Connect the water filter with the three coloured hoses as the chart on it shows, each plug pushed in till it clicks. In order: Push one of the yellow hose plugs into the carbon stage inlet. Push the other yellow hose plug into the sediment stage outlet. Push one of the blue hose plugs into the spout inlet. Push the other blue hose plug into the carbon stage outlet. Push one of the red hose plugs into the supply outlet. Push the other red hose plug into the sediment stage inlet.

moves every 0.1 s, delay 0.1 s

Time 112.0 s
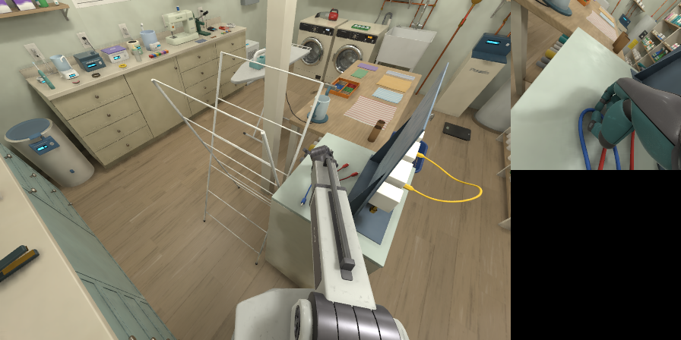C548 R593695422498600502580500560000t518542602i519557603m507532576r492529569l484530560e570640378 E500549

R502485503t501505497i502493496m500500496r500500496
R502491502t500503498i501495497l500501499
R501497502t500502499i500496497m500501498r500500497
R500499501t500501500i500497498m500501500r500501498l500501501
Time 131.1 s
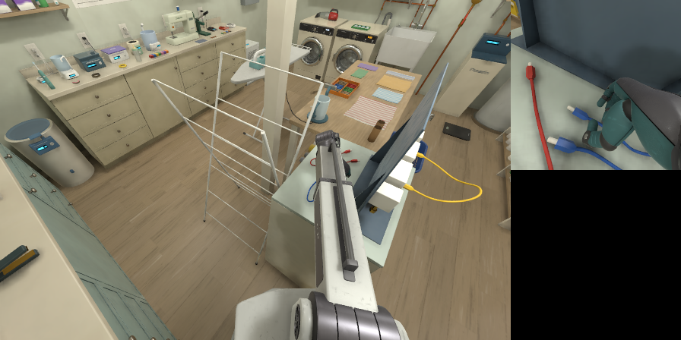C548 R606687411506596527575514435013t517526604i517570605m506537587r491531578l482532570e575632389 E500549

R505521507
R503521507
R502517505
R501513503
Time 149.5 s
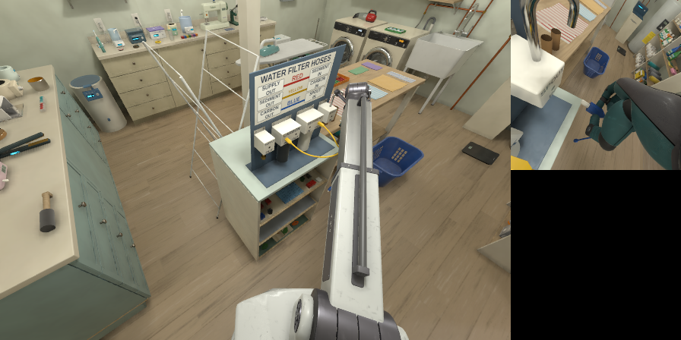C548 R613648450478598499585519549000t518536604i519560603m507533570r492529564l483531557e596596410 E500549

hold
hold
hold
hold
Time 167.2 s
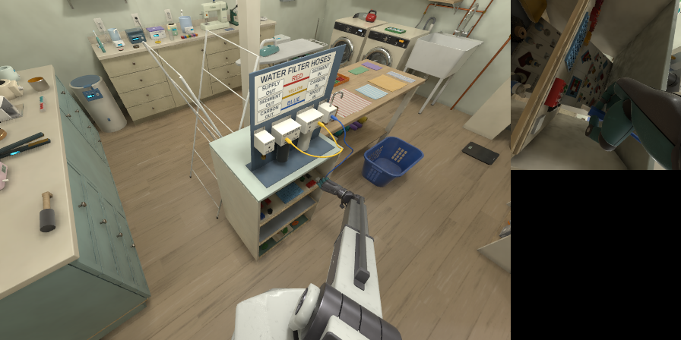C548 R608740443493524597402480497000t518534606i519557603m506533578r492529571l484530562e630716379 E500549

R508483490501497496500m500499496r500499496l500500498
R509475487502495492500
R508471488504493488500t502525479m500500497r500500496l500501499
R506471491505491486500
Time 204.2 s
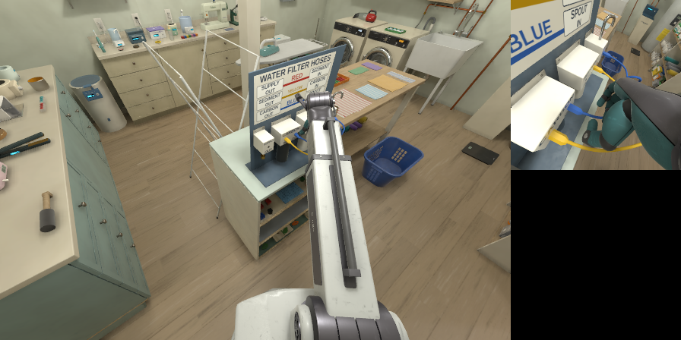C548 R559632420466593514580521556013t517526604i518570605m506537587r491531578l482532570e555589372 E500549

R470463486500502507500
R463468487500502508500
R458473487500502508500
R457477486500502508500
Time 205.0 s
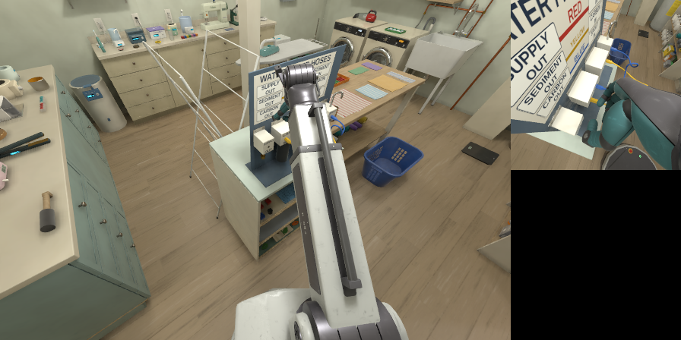C548 R527608407449584518578537551013t517526604i518570605m506537587r491531578l482532570e537568360 E500549

R457482481499501508500
R457482480499501508500
R458482480499501508500
R457482479499501508500
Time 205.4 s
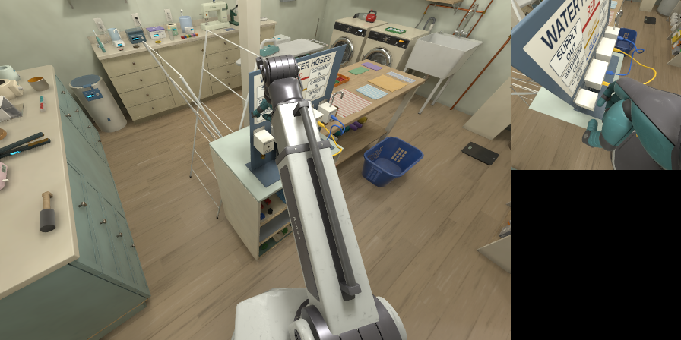C548 R508600399441579518575545549013t517526604i518570605m506537587r491531578l482532570e526562353 E500549

R457482479499501508500
R458481479499500509500
R458481479499500509500
R458481479499501509500
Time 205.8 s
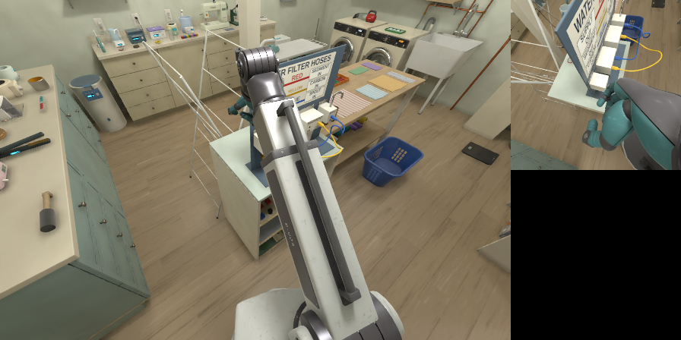C548 R490592390433572519570553548013t517526604i518570605m506537587r491531578l482532570e515556346 E500549

R460482480499501508500
R463483481499500508500
R468485483499500507500
R473487485499500506500
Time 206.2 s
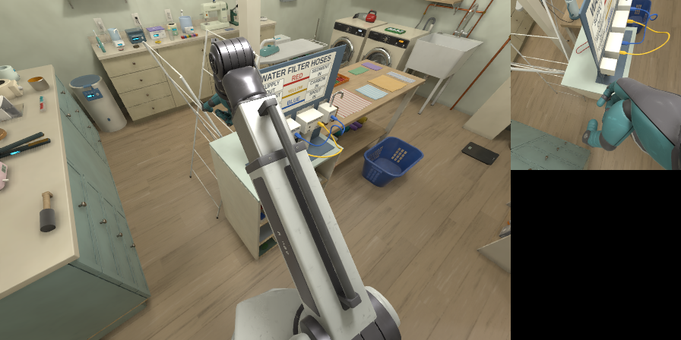C548 R473584381426564519565561546013t517526604i518570605m506537587r491531578l482532570e505551339 E500549

R483491490499500505500
R494496497
hold
hold
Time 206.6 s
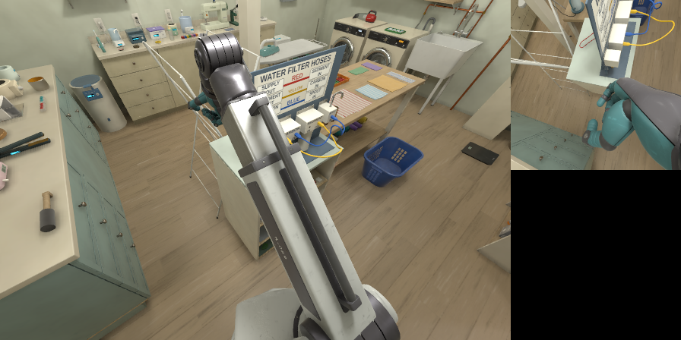C548 R467581377423561519562564545013t517526604i518570605m506537587r491531578l482532570e500548335 E500549

hold
hold
hold
R502500502
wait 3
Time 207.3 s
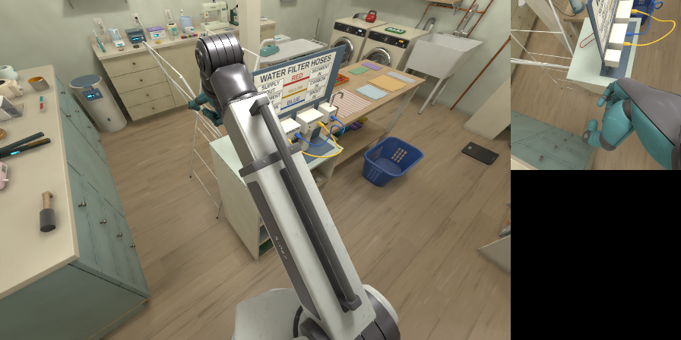C548 R467581377423561519561564545013t517526604i518570605m506537587r491531578l482532570e500548335 E500549

B501503497
B504512490
B508524480
B512535471
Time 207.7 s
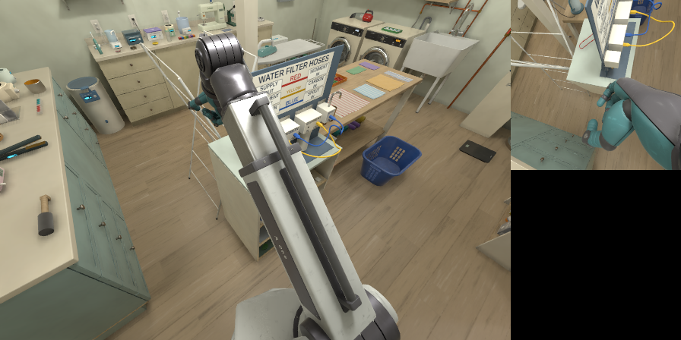C548 R466581377422560519561565546013t517526604i518570605m506537587r491531578l482532570e499549335 E500549

B516544464
B519552457
B521558451
B523561449
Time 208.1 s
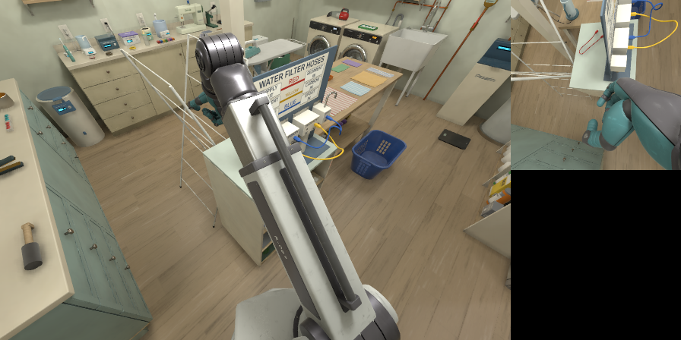C548 R467581378423561519561565545013t517526604i518570605m506537587r491531578l482532570e501549334 E500549

B524562448
B523562448
B521558451
B519552456
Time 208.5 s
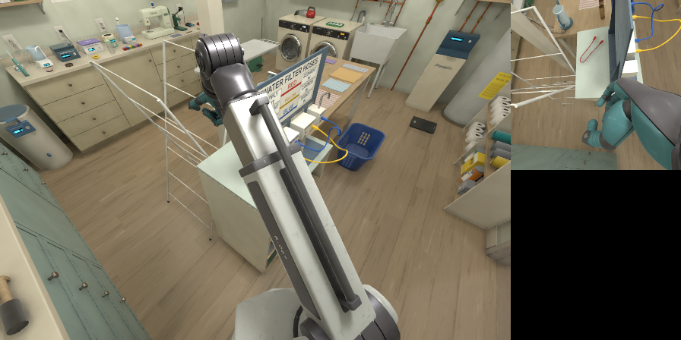C548 R467581377423561519562564545013t517526604i518570605m506537587r491531578l482532570e502548334 E500549

B516544462
B513535470
B509525479
B505513489
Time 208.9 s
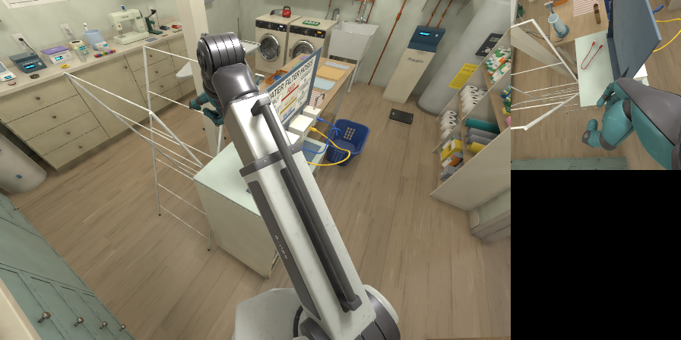C548 R468581377423561519561564545013t517526604i518570605m506537587r491531578l482532570e502548334 E500549

B502508493
B501512486
B502523473
B504535459
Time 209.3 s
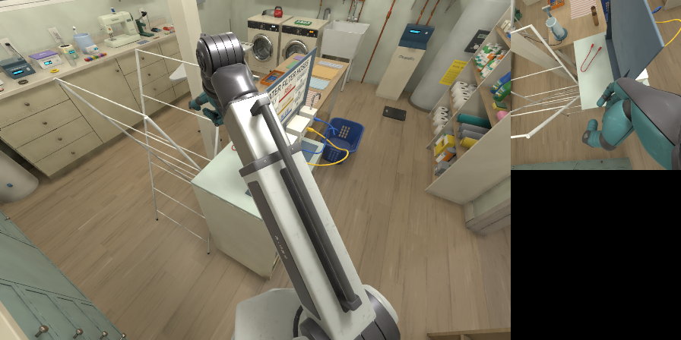C548 R467581377422560519561565546013t517526604i518570605m506537587r491531578l482532570e499549335 E500549

B505545447
B507551439
B508557432
B509560428
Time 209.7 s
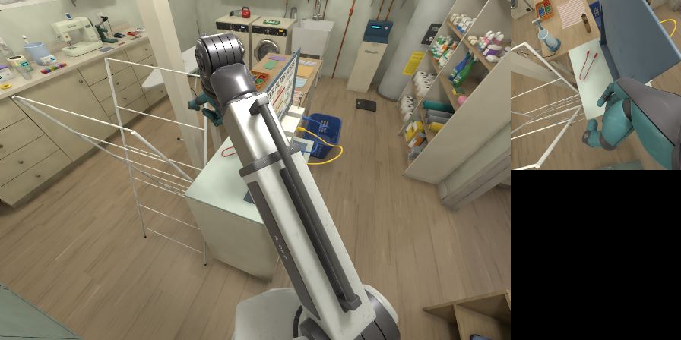C548 R467581378423561519561564546013t517526604i518570605m506537587r491531578l482532570e501549335 E500549

B509560427
B508557431
B507553437
B506545447
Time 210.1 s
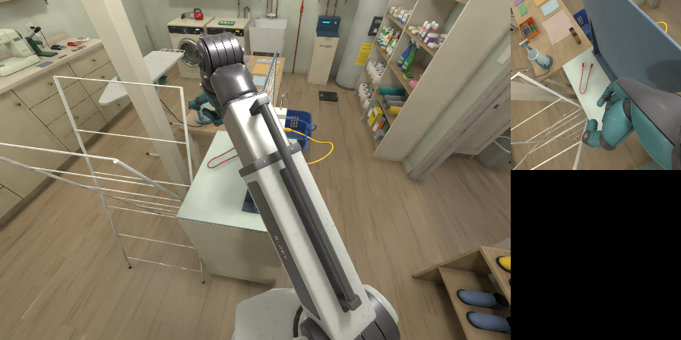C548 R467581377423561519562564545013t517526604i518570605m506537587r491531578l482532570e502548335 E500549

B505536457
B503526470
B501513485
B500507494
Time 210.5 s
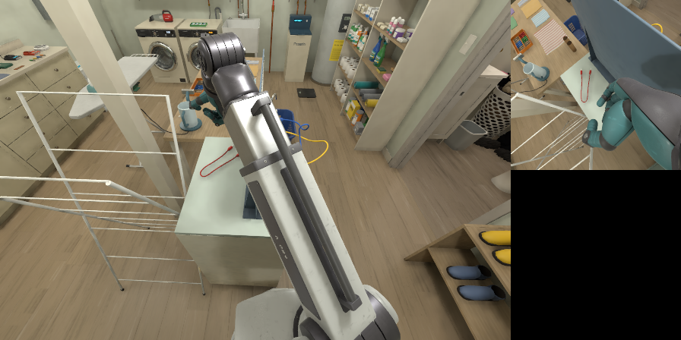C548 R468581377423561519561564545013t517526604i518570605m506537587r491531578l482532570e502548335 E500549

B500512494
B501523489
B501533484
B501543480
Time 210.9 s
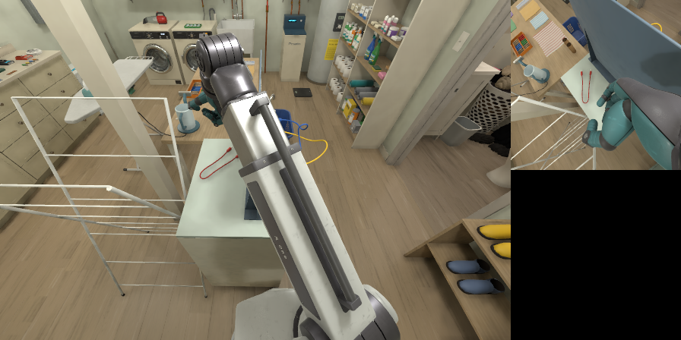C548 R466581377422560519561565546013t517526604i518570605m506537587r491531578l482532570e500549335 E500549

B502550476
B502555472
B502558471
B502559471
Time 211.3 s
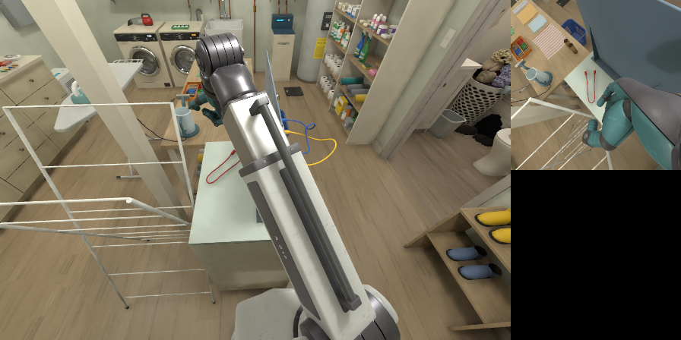C548 R467581377423561519561564545013t517526604i518570605m506537587r491531578l482532570e502549335 E500549

B502558472
B502554473
B502547476
B502539481
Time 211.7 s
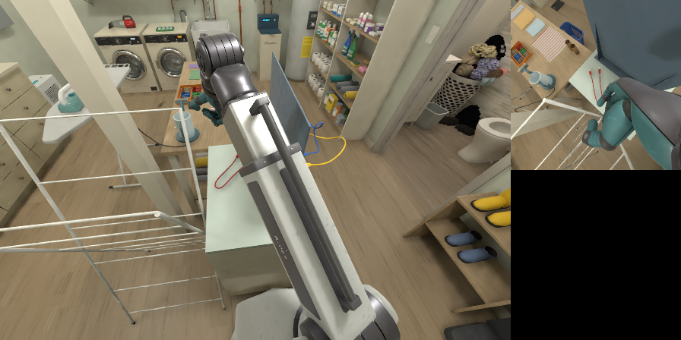C548 R467581377423561519562564545013t517526604i518570605m506537587r491531578l482532570e503548335 E500549

B501530486
B500519491
hold
hold
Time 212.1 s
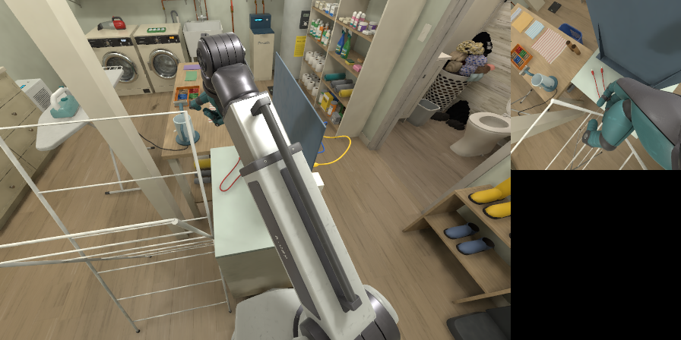C548 R468581377423561519562564545013t517526604i518570605m506537587r491531578l482532570e502548335 E500549

hold
hold
R499502503
R504510509498504498500
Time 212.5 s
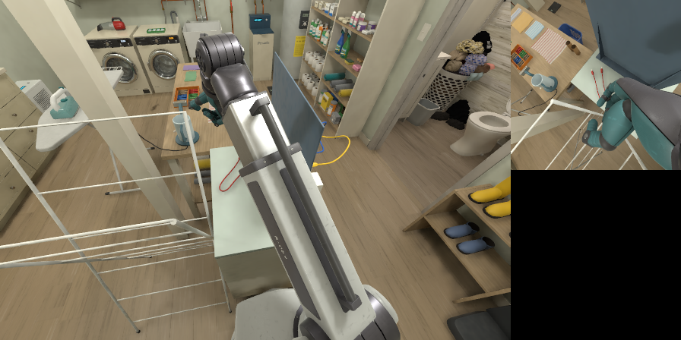C548 R467581377423561519561564545013t517526604i518570605m506537587r491531578l482532570e500548335 E500549

R508521516495508496500
R510531524493511494500
R510536528493513493500
R512540529492514491500
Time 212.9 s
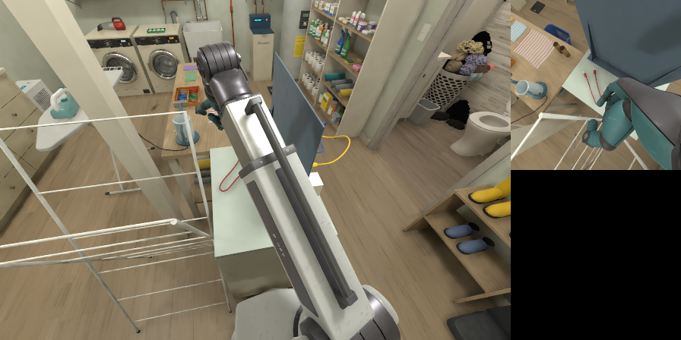C548 R470591385429567523570563533013t517526604i518570605m506537587r491531578l482532570e498553341 E500549

R512541528492515491500
R513541529493515491500
R513542528494515491500
R513543528494515491500
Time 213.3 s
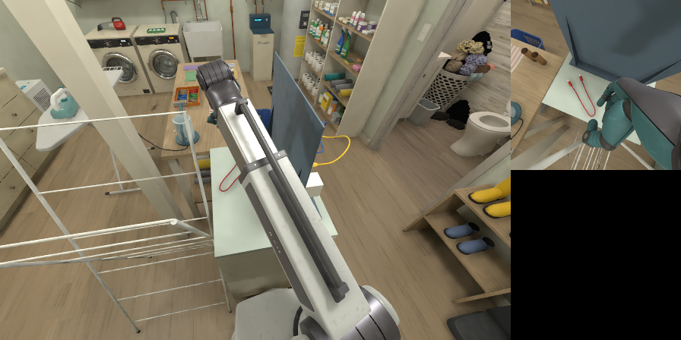C548 R475609397444578529582556510013t517526604i518570605m506537587r491531578l482532570e493564355 E500549

R513542527494514492500
R513542527494514492500
R513543526494514491500
R512544525495514491500
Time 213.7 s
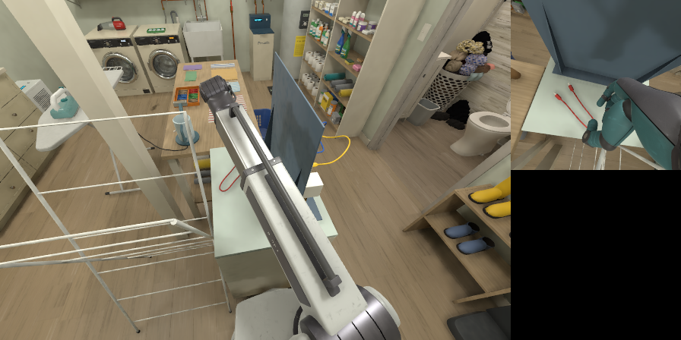C548 R481627408460586531588545488013t517526604i518570605m506537587r491531578l482532570e488577369 E500549

R513544525495514491500
R514544524495515491500
R514545523495515490500
R513546522495515491500
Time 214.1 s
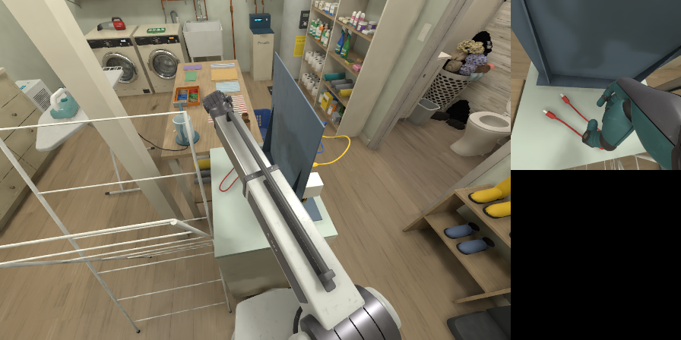C548 R487647418479593531588532466013t517526604i518570605m506537587r491531578l482532570e484593385 E500549

R513546521496514491500
R513546519497512492500
R511546517497511492500
R508543513498508494500
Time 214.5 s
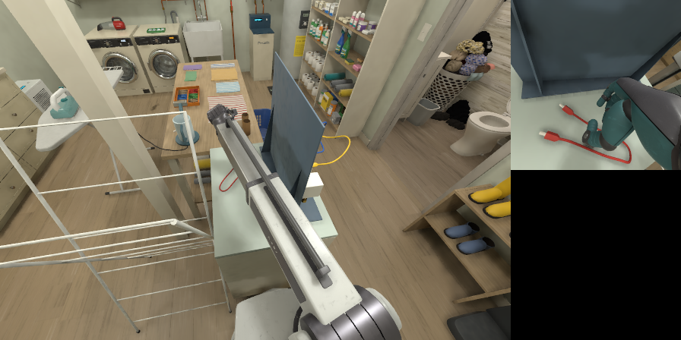C548 R492667426497596528583518448013t517526604i518570605m506537587r491531578l482532570e480612400 E500549

R506538510499505496500
R505531506
R503524503500501500500
R501513502
